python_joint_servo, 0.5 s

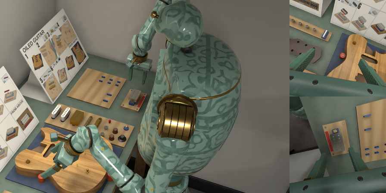R joints -11 107 -39 136 70 -49 -9, 200 -410 129, 0 -1 -100, 98 -20 0, 54. L joints 4 11 -20 124 26 -101 53, 446 181 156, 65 0 -76, 0 -100 -1, 110. Torso joints 445. Base. Camera 125 1158 1341, 1 -77 -64, -99 -11 11
right.servo_j([-0.199, 1.860, -0.679, 2.366, 1.222, -0.862, -0.159])
right.gripper.move(0.054)
left.servo_j([0.072, 0.187, -0.343, 2.166, 0.462, -1.760, 0.928])
left.gripper.move(0.110)
torso.move(0.445)
base.move(0.000, 0.000, 0.000)

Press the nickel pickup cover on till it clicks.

finish()
